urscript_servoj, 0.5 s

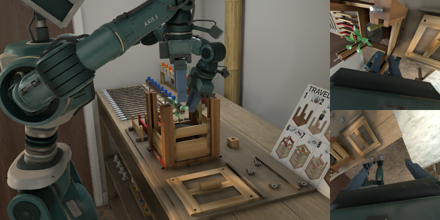R joints 126 56 -97 96 113 -111 43, 423 -299 396, -1 0 -100, 0 -100 0, 110. L joints 109 -2 -117 57 126 -103 65, 477 37 238, -32 28 -91, 18 -92 -34, 22. Torso joints 469. Base. Camera 375 -1131 638, 1 94 -33, 100 -3 -4
servoj([2.1909, 0.9750, -1.6912, 1.6698, 1.9686, -1.9293, 0.7444]) # right
rq_move(0) # right
servoj([1.8947, -0.0346, -2.0373, 0.9949, 2.1915, -1.8058, 1.1431]) # left
rq_move(205) # left
set_torso([0.469])
set_base([0.000, 0.000, 0.0000])

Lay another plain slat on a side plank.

servoj([2.1900, 0.9772, -1.6915, 1.6745, 1.9680, -1.9272, 0.7464]) # right
servoj([1.9794, 0.0884, -2.0206, 1.1776, 2.1550, -1.7882, 1.0107]) # left
set_torso([0.470])
set_base([0.000, 0.000, -0.0003])
